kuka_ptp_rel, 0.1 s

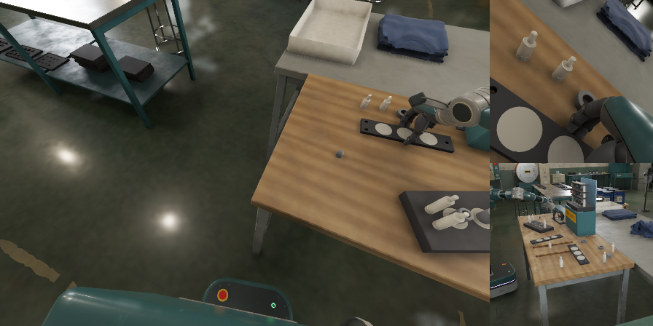R joints 103 62 -124 80 78 -37 36, 634 -409 15, -1 0 -100, 99 -15 -1, 58, tips 15 10 124, 24 83 125, 7 83 125, -10 40 66, -21 40 59. Torso joints 615. Base. Camera 123 7 504, 54 10 -84, 17 -99 0

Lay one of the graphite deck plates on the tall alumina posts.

GRIP(40.3)
SET_thumb({thumb_x 0.9, thumb_y 12.1, thumb_z -2.0})
SET_index({index_x -0.3, index_y -6.5, index_z 0.0})
SET_middle({middle_x -0.2, middle_y -5.9, middle_z -1.0})
SET_ring({ring_x 0.1, ring_y 0.0, ring_z -2.9})
SET_little({little_x 0.0, little_y 0.0, little_z -2.0})
